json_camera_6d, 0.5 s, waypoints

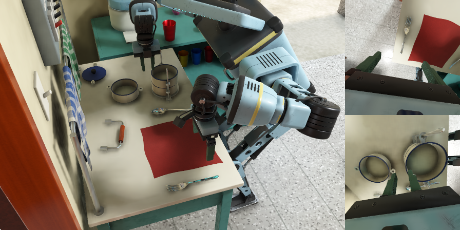R -106 -208 1498, 3 73 69, 98 -15 12, 30. L 95 86 1067, 3 72 69, -28 -66 70, 110. Base. Camera 1145, -3 -72 -69
{"right": {"position": [-0.106, -0.208, 1.498], "rotation": [-0.191, -0.668, 0.719, 0.981, -0.155, 0.116], "gripper": 0.030}, "left": {"position": [0.095, 0.086, 1.067], "rotation": [-0.959, 0.216, -0.184, -0.282, -0.657, 0.699], "gripper": 0.110}, "base": [0.000, 0.000, 0.000]}

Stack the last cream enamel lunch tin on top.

{"right": {"position": [-0.173, -0.176, 1.474], "rotation": [-0.592, -0.540, 0.598, 0.805, -0.422, 0.416], "gripper": 0.030}, "left": {"position": [0.094, 0.086, 1.067], "rotation": [-0.959, 0.216, -0.184, -0.282, -0.657, 0.699], "gripper": 0.110}, "base": [0.000, 0.000, 0.000]}
